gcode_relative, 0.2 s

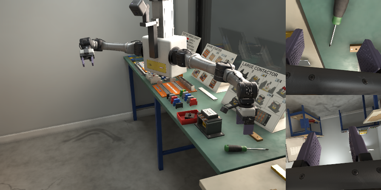R 536 -197 286, 37 63 -68, -87 50 0, 50. L 345 860 137, 5 6 -100, -68 -73 -8, 94. Base. Camera 1306 1353 763, -57 -72 -40, -76 64 -7

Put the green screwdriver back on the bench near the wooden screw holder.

M2
